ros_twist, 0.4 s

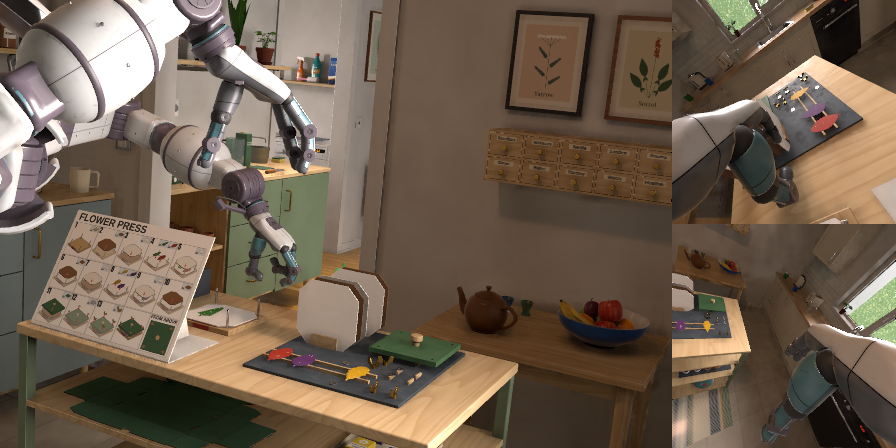R 393 -514 533, 1 -1 -100, 100 0 1, 119, tips 21 -14 152, 30 130 154, 6 130 155. L 641 200 144, -1 1 -100, -68 73 1, 29, tips 24 -24 135, 24 -93 136, 9 -54 93. Base. Camera 69 -1783 687, 34 92 -18, 94 -33 8

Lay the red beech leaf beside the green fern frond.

right_twist: {linear: {x: 0.000, y: 0.000, z: 0.000}, angular: {x: 0.00, y: 0.00, z: 0.00}}
right_gripper: {position: 0.119}
right_thumb: {thumb_x: 0.000, thumb_y: 0.000, thumb_z: 0.000}
right_index: {index_x: 0.000, index_y: 0.000, index_z: 0.000}
right_middle: {middle_x: 0.000, middle_y: 0.000, middle_z: 0.000}
left_twist: {linear: {x: -0.001, y: -0.208, z: -0.059}, angular: {x: -0.02, y: -0.01, z: 0.02}}
left_gripper: {position: 0.029}
left_thumb: {thumb_x: 0.000, thumb_y: 0.000, thumb_z: 0.000}
left_index: {index_x: 0.000, index_y: 0.000, index_z: 0.000}
left_middle: {middle_x: 0.000, middle_y: 0.000, middle_z: 0.000}
cmd_vel: {linear: {x: 0.000, y: 0.000}, angular: {z: 0.000}}
